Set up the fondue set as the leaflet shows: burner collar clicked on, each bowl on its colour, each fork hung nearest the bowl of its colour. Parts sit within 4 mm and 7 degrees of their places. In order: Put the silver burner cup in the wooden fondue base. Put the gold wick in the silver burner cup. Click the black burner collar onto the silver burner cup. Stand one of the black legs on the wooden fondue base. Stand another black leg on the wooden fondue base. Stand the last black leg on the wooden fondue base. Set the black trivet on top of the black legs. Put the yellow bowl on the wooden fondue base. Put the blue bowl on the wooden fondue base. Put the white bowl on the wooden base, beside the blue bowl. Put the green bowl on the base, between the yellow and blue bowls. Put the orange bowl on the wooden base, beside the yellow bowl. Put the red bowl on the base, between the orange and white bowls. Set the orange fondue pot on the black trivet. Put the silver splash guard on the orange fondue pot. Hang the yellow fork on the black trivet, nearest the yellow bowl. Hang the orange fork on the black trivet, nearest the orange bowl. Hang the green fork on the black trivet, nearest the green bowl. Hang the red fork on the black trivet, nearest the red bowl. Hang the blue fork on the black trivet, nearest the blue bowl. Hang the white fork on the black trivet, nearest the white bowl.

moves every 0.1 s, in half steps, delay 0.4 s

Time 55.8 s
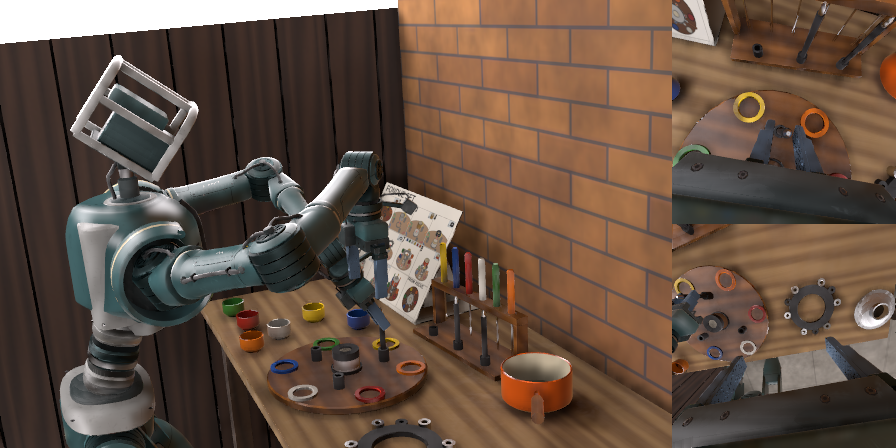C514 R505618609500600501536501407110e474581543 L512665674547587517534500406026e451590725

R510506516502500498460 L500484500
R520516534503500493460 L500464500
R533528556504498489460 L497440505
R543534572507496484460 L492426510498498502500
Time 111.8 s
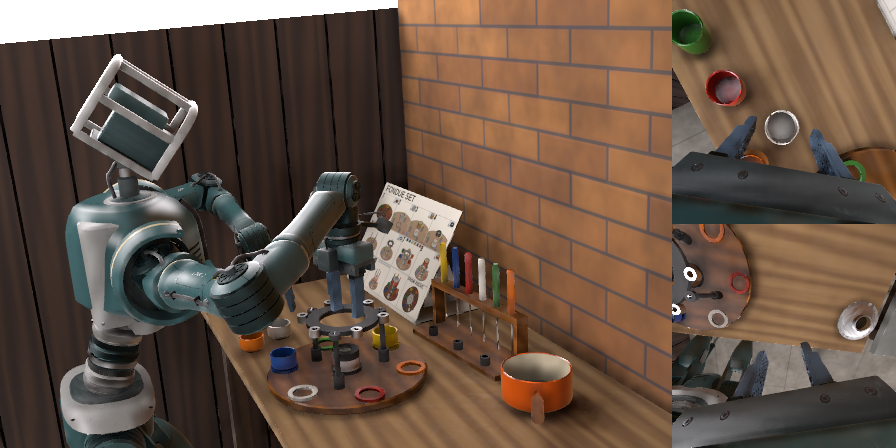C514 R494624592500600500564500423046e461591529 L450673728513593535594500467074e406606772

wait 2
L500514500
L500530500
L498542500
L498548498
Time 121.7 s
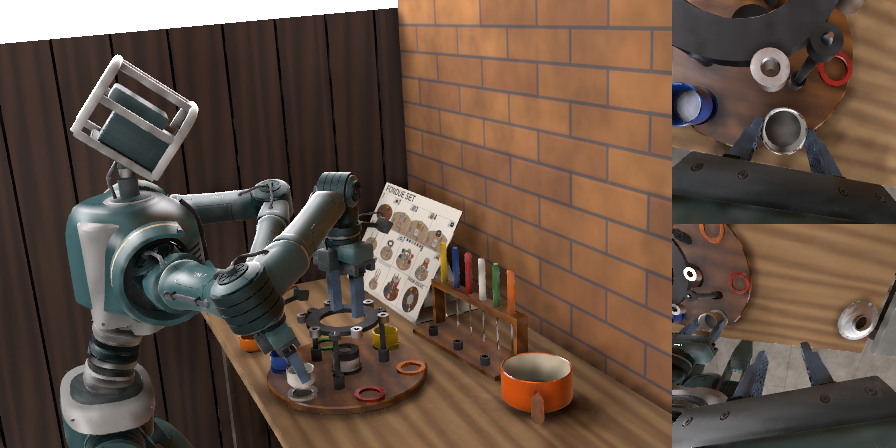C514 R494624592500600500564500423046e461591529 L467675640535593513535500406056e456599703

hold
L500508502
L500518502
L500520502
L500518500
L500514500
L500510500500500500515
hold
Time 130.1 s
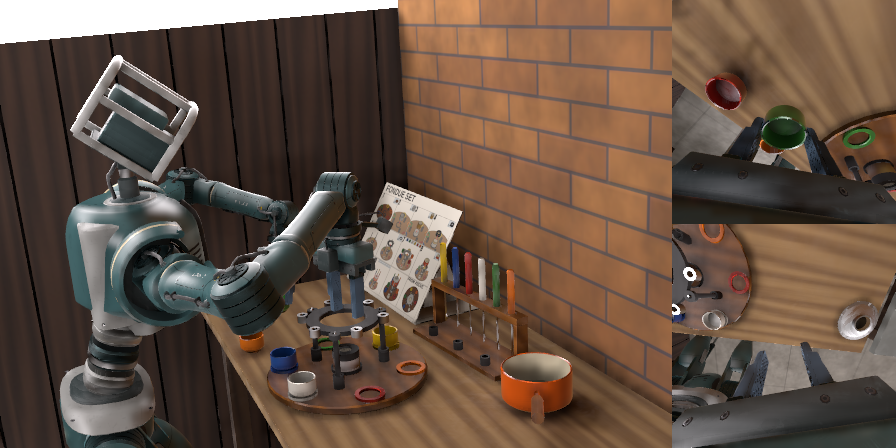C514 R494624592500600500564500423046e461591529 L454669727486597479584500445057e397603775

L571500423500494498500
L559510435500494498500
L542520452500496498500
L522526472
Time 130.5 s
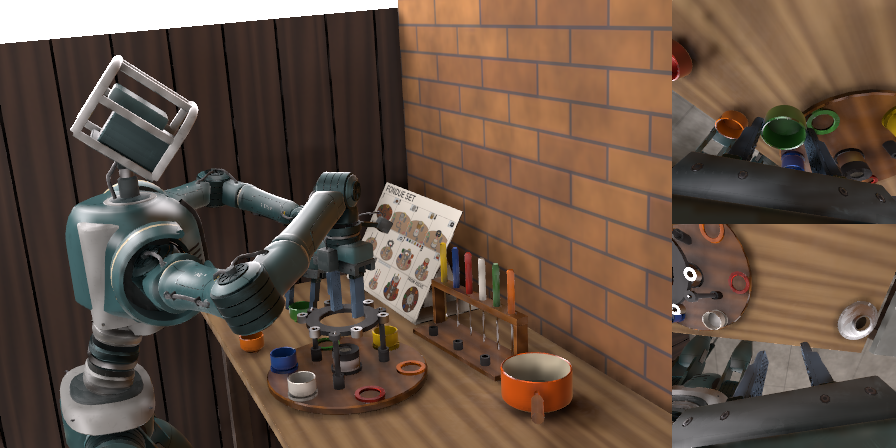C514 R494624592500600500564500423046e461591529 L469669710486597478585500448057e418603767

L506524492
L500516502
hold
L500502500
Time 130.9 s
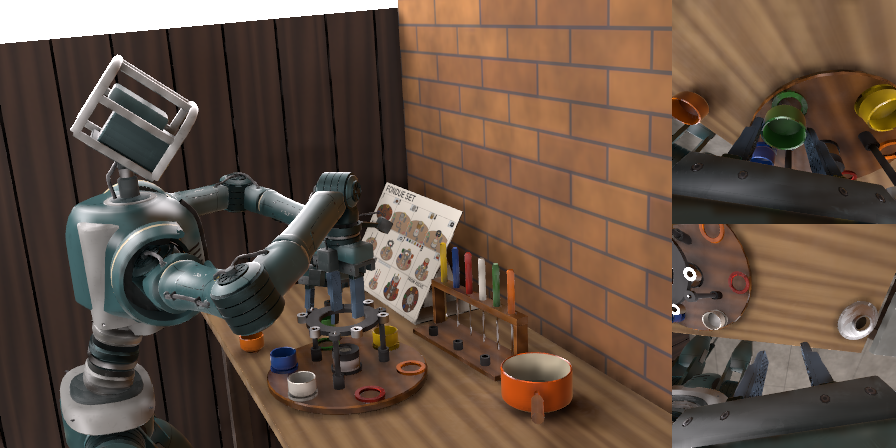C514 R495624592500600500564500423046e461591529 L478673698487597478587500451057e429606759

hold
hold
hold
hold
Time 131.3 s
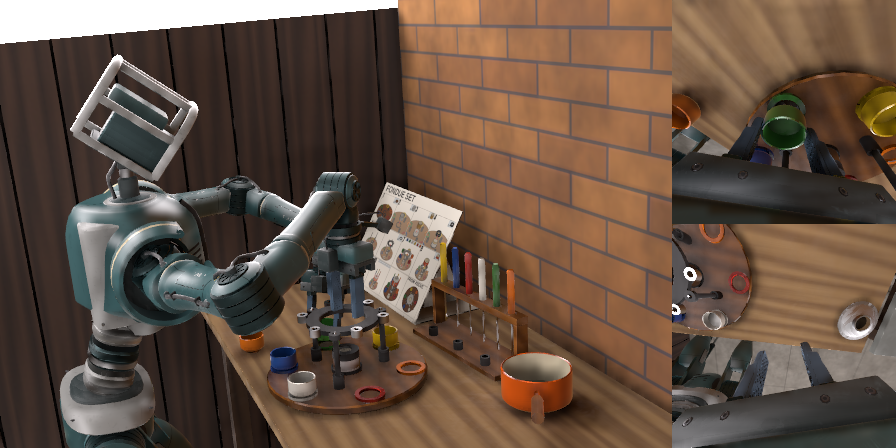C514 R494624592500600500564500423046e461591529 L479675699488597477587499451057e429607759

L500508500498500502500
L502516500
L502520500
L500518500
L500514500
L500508500500500502514
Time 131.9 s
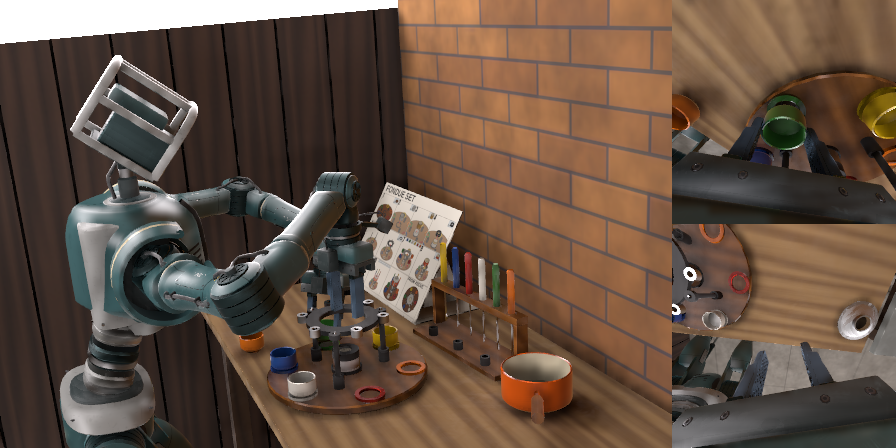C514 R494624592500600500564500423046e461591529 L479677699487596477587500451057e429608758

hold
L498502500500500500500
hold
hold
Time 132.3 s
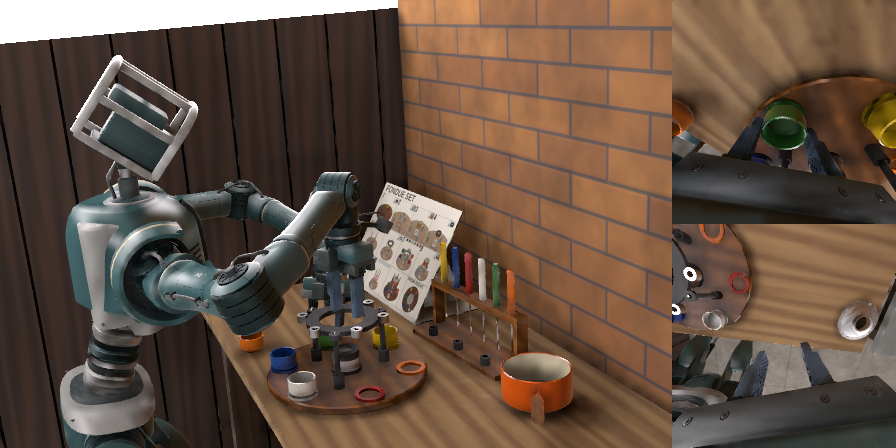C514 R494624592500600500564500423046e461591529 L479680698486596477587500451058e430610758

hold
R490508519500506502528 L500482500
R480514539498512502500 L498462502
R467524563499518504500 L493442514502500500500e489466513
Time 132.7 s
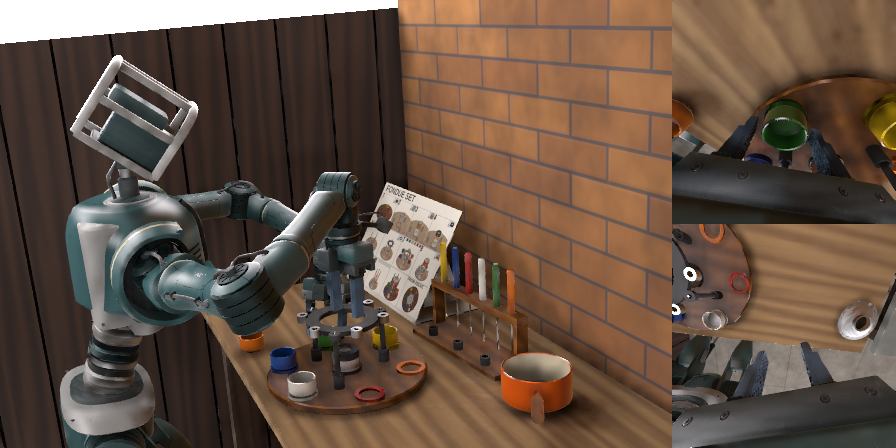C514 R494624592500600500564500423046e461591529 L479680698486596477587500451071e429610758

R459530581499524504500 L479432527504500499500e475454524
R452534589499526506500 L465430545505500497500
R451534591501526506500 L452436560507500496500
R453534591501528506500e550470567 L446440568509500494500
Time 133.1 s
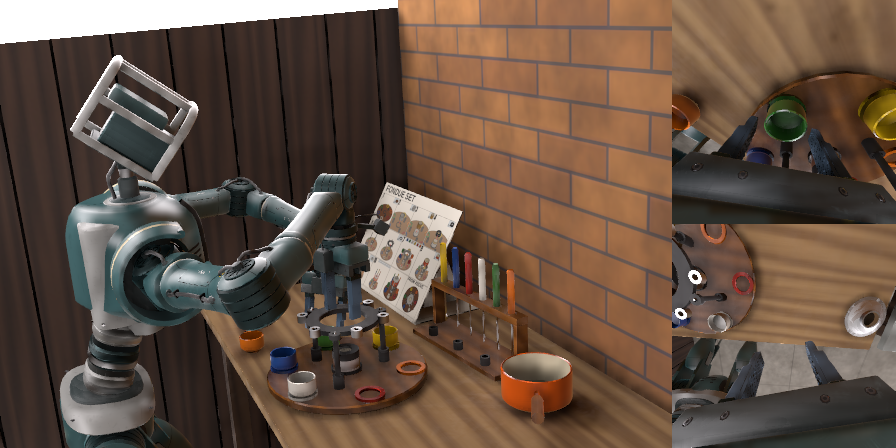C514 R490627599498600499558501419067e465589532 L478673700487596478587501451071e428606759

R453534591501528506500 L444440568509500496500
R453532591501526506500 L446440568509502496500
R453534593501526506500 L446438568509502496500
R455534592501528506500 L446440568509500496500
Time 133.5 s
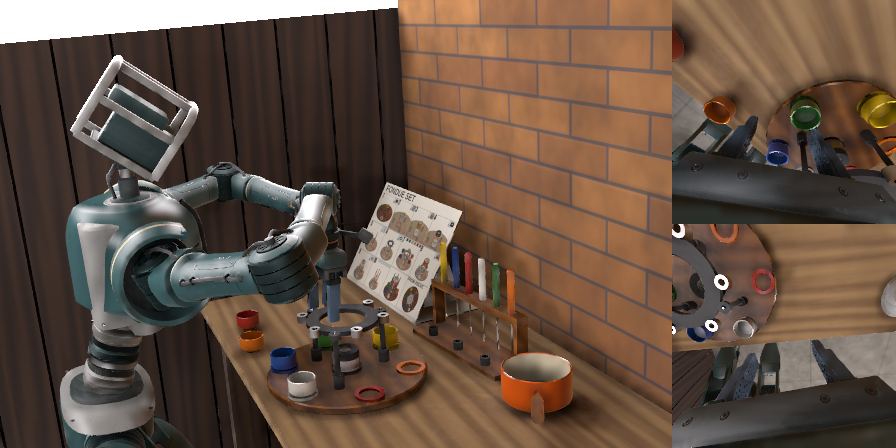C514 R480634619494600500541502409074e476583545 L468658711490598483587500451071e415597768

R455532590501528506500e535488599 L446440570509500496500
R455534592499528506500e530490604 L446438570509500496500
R455534592501526506500e522496606 L444438568509502496500
R455534592501526504500 L446440568509502496500
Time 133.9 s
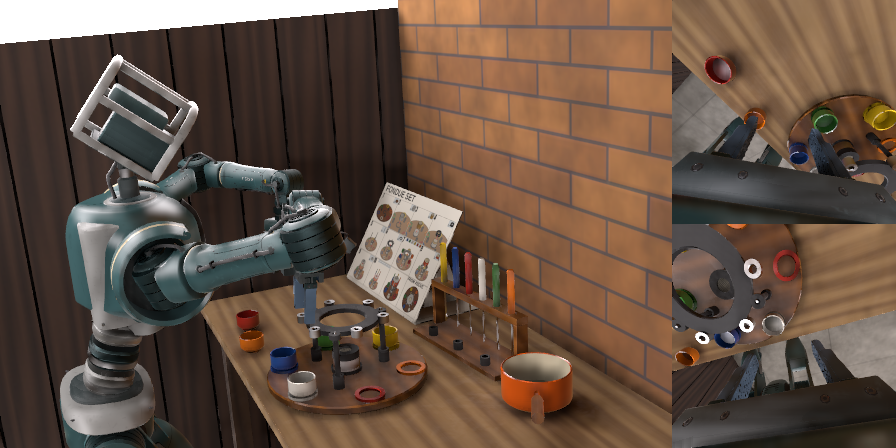C514 R470641638489599501521503402074e486580564 L457645726494599489587500450071e398593775

R455532592501528504500 L449442567510500498500
R453534593501528506500 L457452555508500498500
R455534592501526506500 L470466538506500499500
R457534592501526506500 L484484520
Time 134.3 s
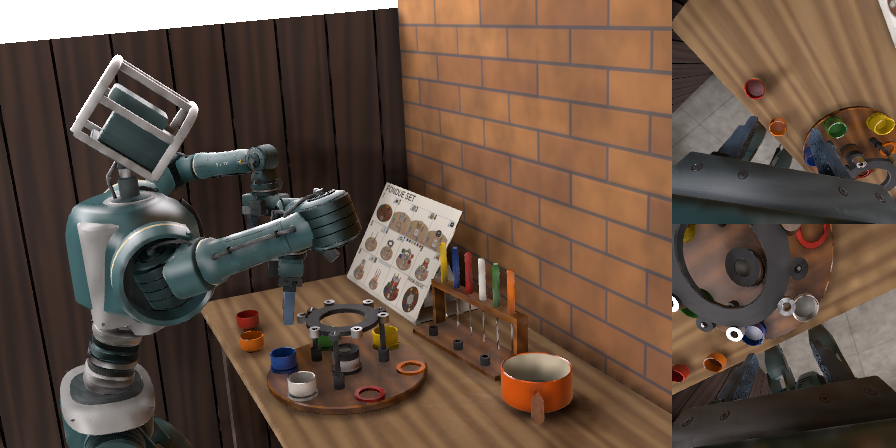C514 R460649658485599503502503400074e491579587 L445632741499600496586499450071e380592777

R456534594501528506500e481516597
R456534594501528506500
R456534594501526504500
R456532594503526503500
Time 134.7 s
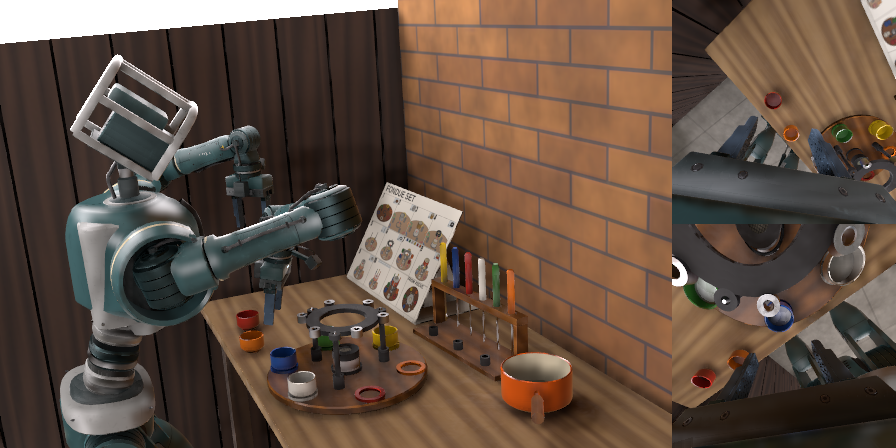C514 R450656678481598506481502402074e491583609 L438624749500600500587500450071e372593777

R457534592503526505500
R466538577501522504500
R476540557500518502500
R487536532502510502500
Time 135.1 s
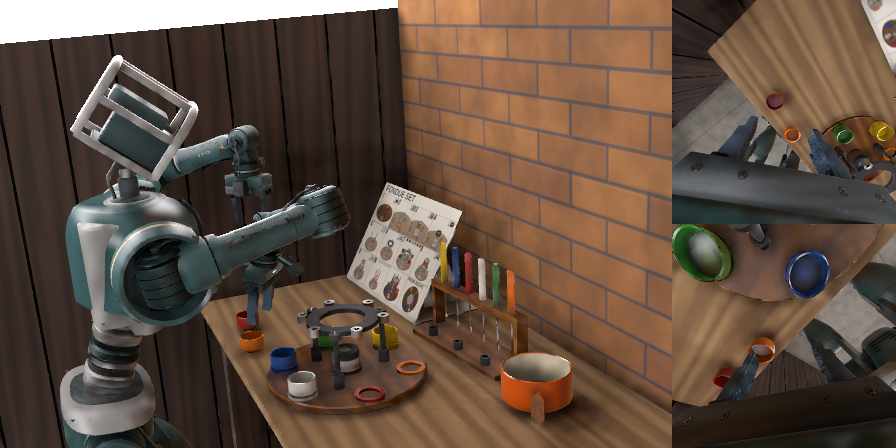C514 R439664700478597510460501408074e484588629 L438624750500600501587501450071e372593777

R496528511
R502516502
R502508500 L500498500
hold
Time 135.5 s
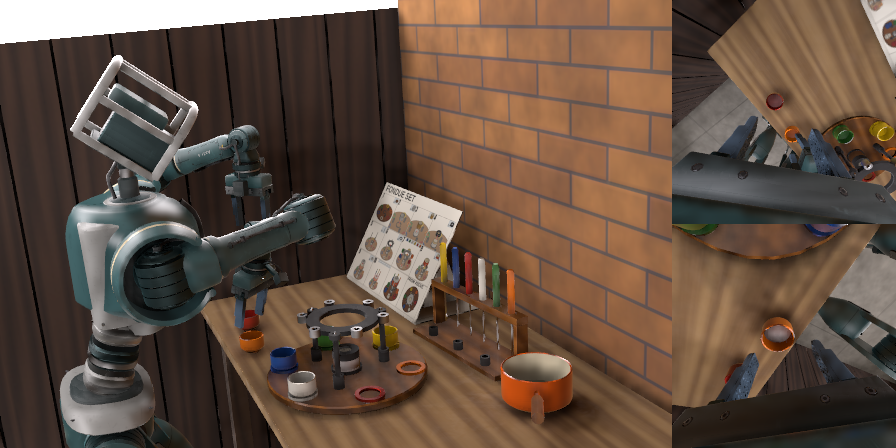C514 R434671710477597512451499413074e478595640 L438625750500600500587501450071e372593777

hold
hold
hold
hold
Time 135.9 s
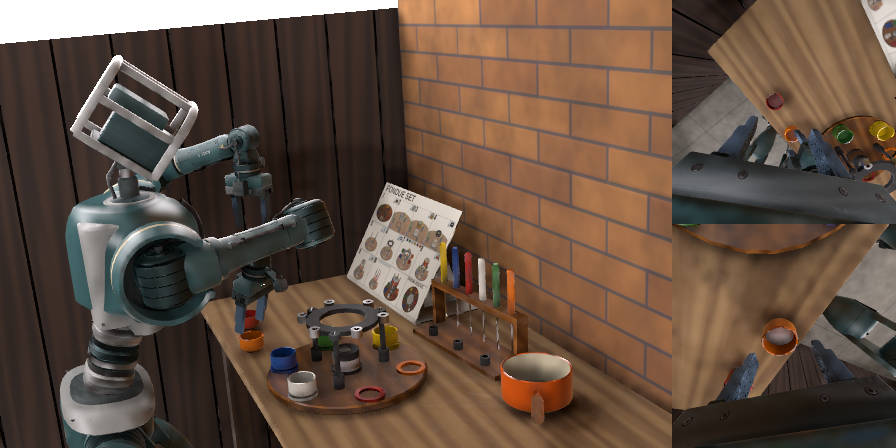C514 R434674710477597513450500413074e478596640 L438624750500600500587500450071e372593777

R499512506
R498526511
R498538509
R501544504
R500534502
R500520502500500500460
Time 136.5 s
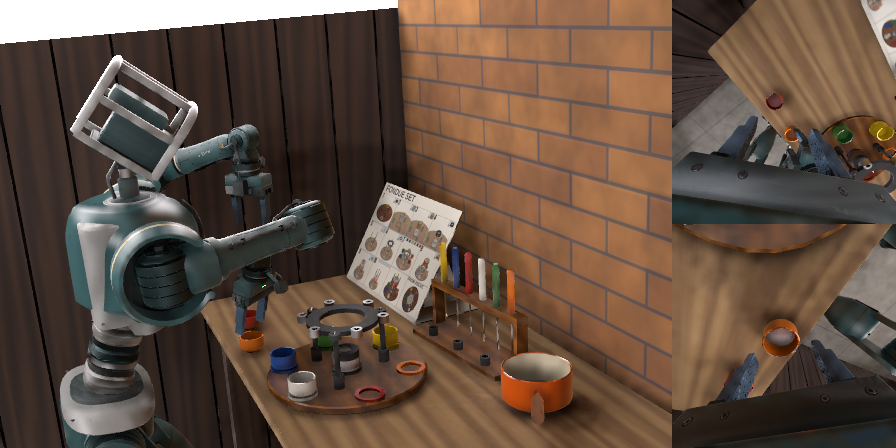C514 R434676711477597513451500413074e478598641 L438624750500600500587500450071e372593777

R500510500500500500460
R500504500500500500460
R500502500500500500460
R500500500500500500460
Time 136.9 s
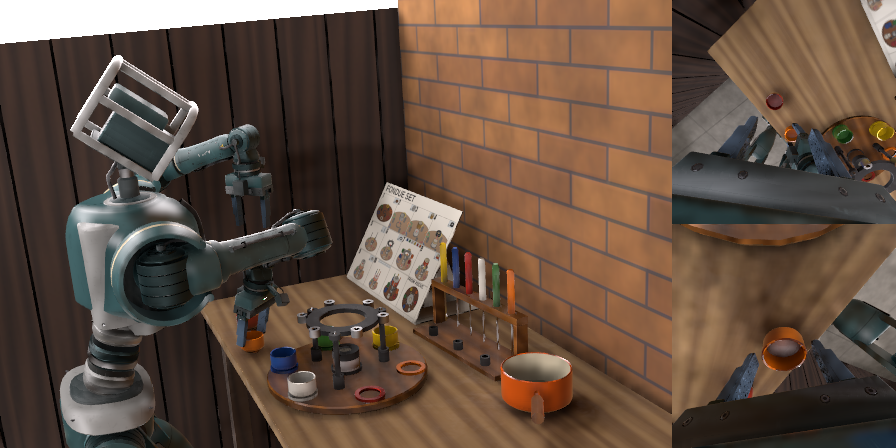C514 R434683712477597513451500413074e477602643 L438624750500600500587500450071e372593777

R500500500500500500490
R500500500500500500490
R500500500500500500490
hold
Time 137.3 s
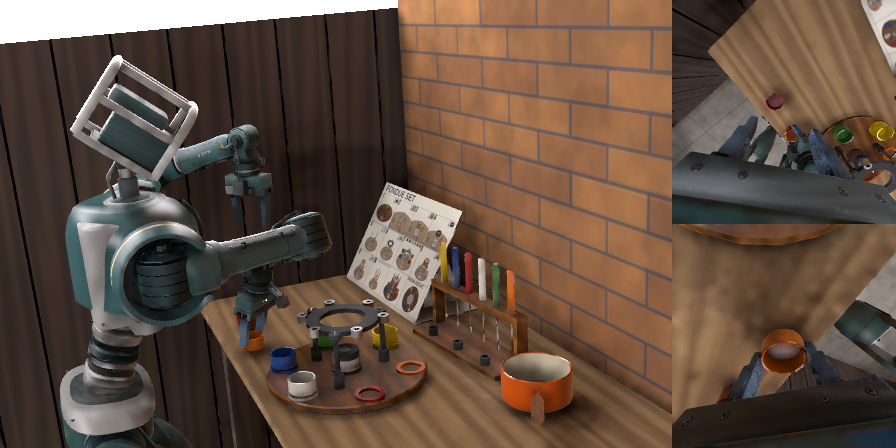C514 R434684712477597513451500413056e476603643 L438624750500600500587500450071e372593777

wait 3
R500478500
R505454497
R522432487e516450478
R536422480e523444464
R551416472e530452450
R556416467
R556418467
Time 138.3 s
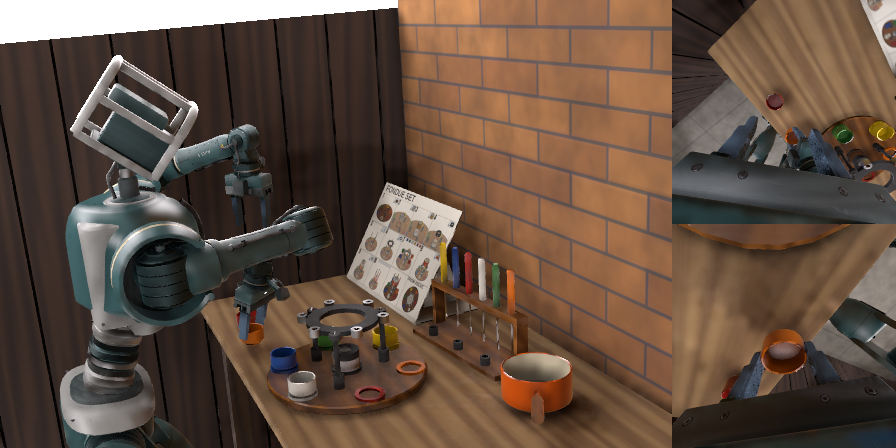C514 R436675711477597513451500413056e478597640 L438624750500600500587500450071e372593777

R557418469
R558422466
R562426466
R567438462
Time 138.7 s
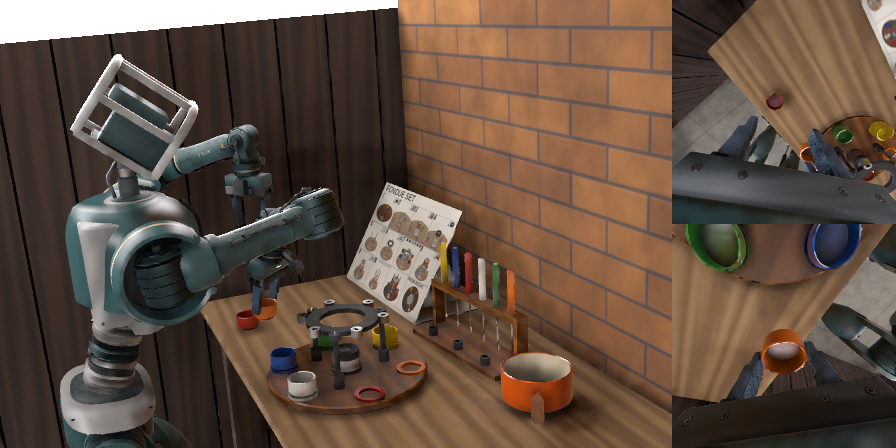C514 R447657704477597513451500413056e485587628 L438624750500600500587500450071e372593777

R573454459
R580472453
R585484450
R589494449
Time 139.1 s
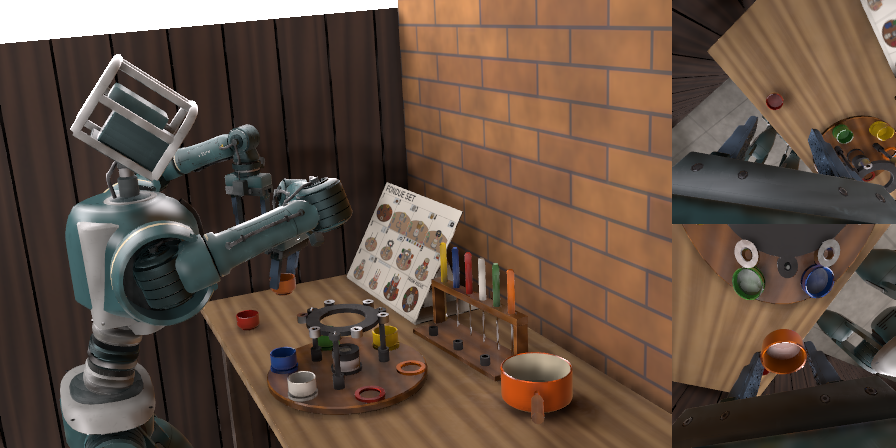C514 R461641696477597513451500413056e488581616 L438624750500600500587500450071e372593777

R591498449
R592500446e506504454
R591500447
R591500447
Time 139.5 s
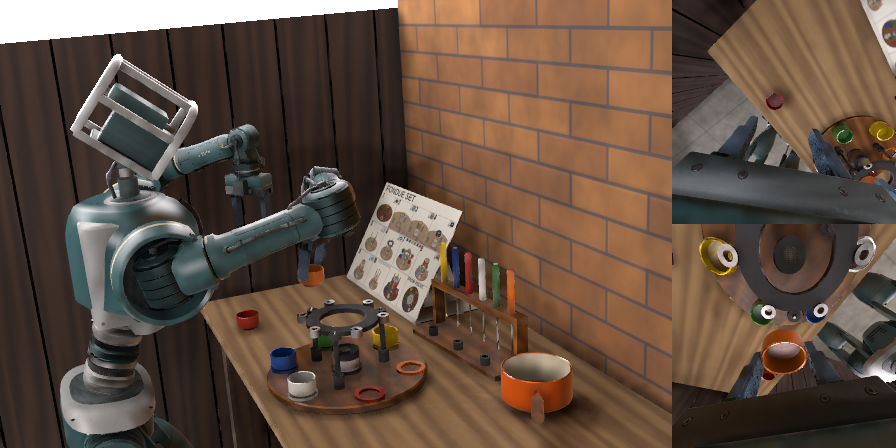C514 R479637686477596513451500413056e492582604 L438624750500600500587500450071e372593777

R591502447
R592502446
R587506450
R576518456
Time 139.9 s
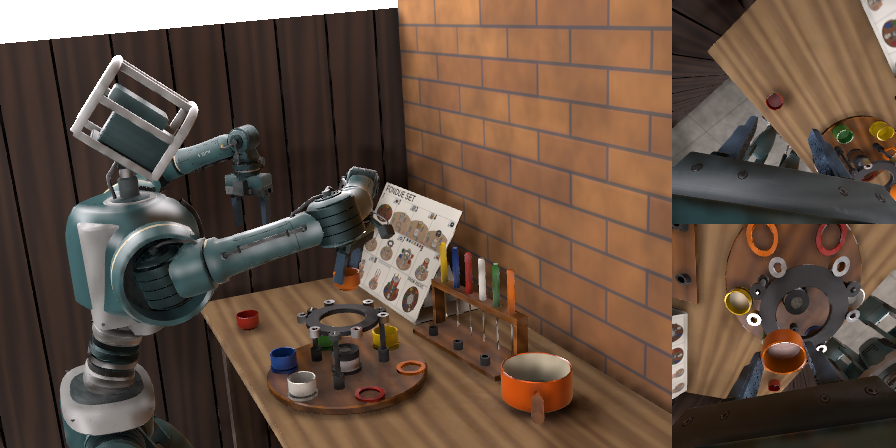C514 R498637674477597513451500413056e493584594 L438624750500600500587500450071e372593777

R562534464
R543556474
R527574484
R513590493
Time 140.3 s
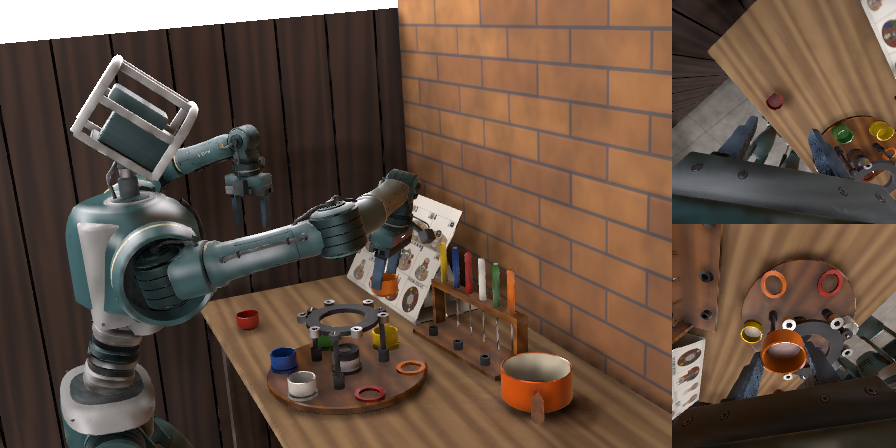C514 R517639663477597513451500413056e494587590 L438624750500600500587500450071e372593777

R506598499e503540505
R500596500
R498584500
R498558500
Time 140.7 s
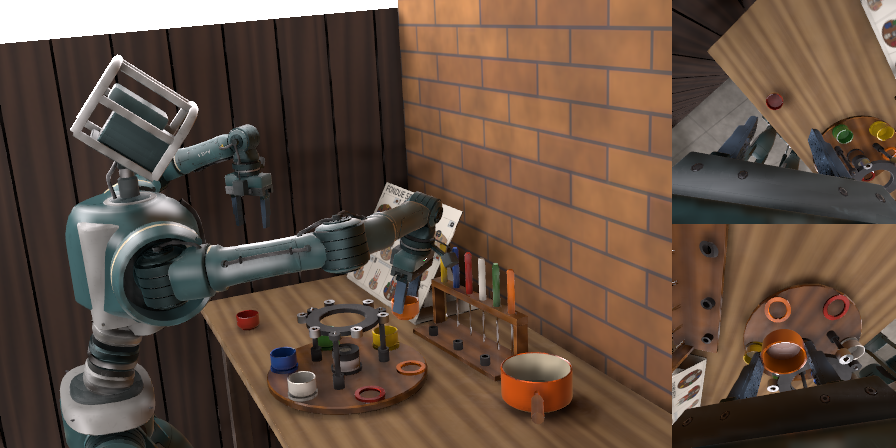C514 R524654659478597513451500413056e495595590 L438624750500600500587500450071e372593777

R500534500
R500516500
R500508500
hold
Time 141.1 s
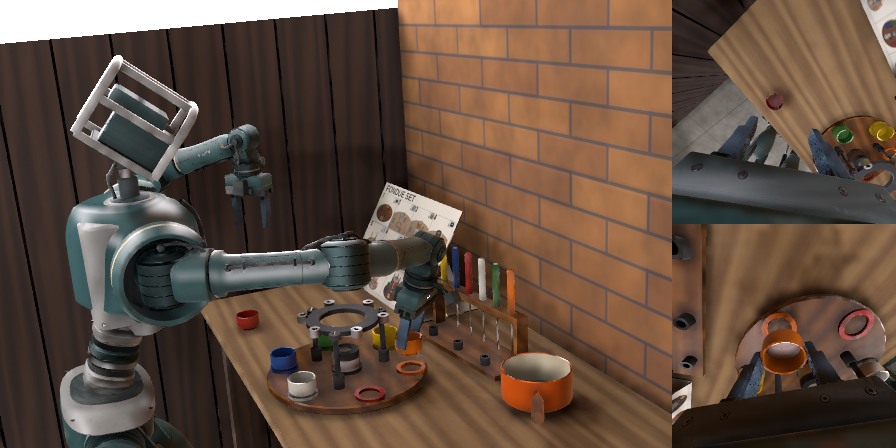C514 R524672659478597513451500413056e495603592 L438624750500600500587501450071e372593777

hold
hold
hold
hold
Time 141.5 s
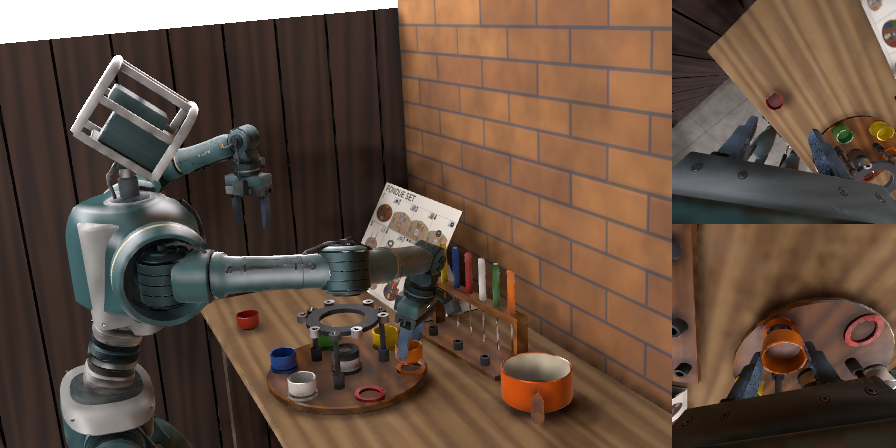C514 R524674659478597513451500413056e495605592 L438624750500600500587500450071e372593777

R503506503
R503514505500500502500
R501520504
R500520502
R502514500
R500508500500500500515
R500504500
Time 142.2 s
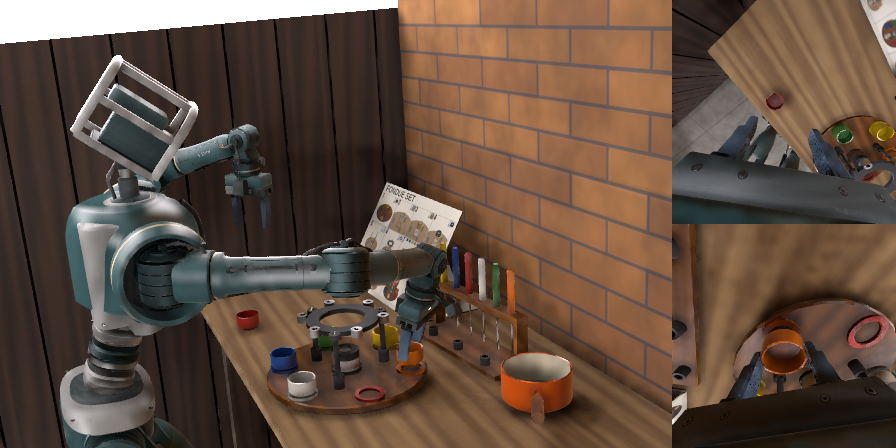C514 R524677660477596513451500413056e495606594 L438624750500600500587501450071e372593777

hold
hold
hold
hold
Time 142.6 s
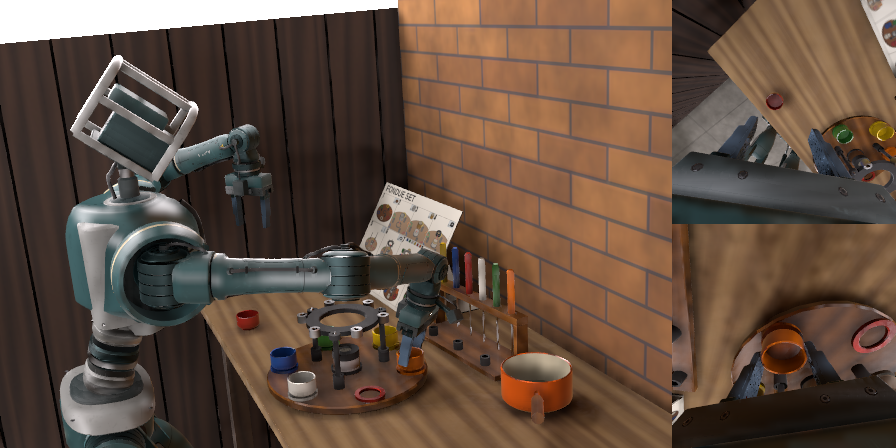C514 R525679660477596513451500413065e495608594 L438624750500600500587500450071e372593777

R500484500 L488518501498504500503
R500464498 L472538504496508501500
R493444487500500498500 L453560509495512503500
R487434470499498496500 L439576512495516505500
R478436448497496495500 L433584511495518505500
